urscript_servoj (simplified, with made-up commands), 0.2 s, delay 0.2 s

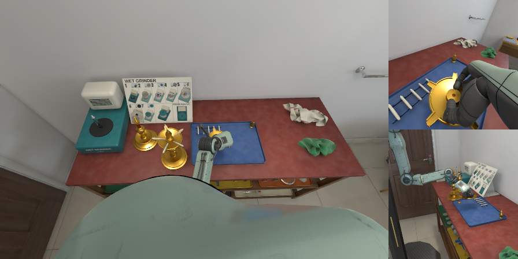R joints 36 -2 103 -23 -64 70, 479 -344 103, 40 -3 -91, -8 -100 0, 17, tips 23 31 130, 23 80 131, 8 54 76, -13 52 67. Torso joints 752. Base. Head -23 57. Camera 94 -28 939, 50 -22 -84, -40 -92 0
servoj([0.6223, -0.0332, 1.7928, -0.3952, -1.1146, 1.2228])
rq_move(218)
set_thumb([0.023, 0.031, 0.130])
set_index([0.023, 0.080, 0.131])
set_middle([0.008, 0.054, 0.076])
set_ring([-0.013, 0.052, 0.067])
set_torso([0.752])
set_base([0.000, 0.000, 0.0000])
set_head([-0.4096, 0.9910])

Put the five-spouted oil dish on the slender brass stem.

servoj([0.5953, 0.0517, 1.9361, -0.2117, -1.2705, 0.9286])
rq_move(251)
set_thumb([0.024, 0.047, 0.123])
set_index([0.026, 0.064, 0.124])
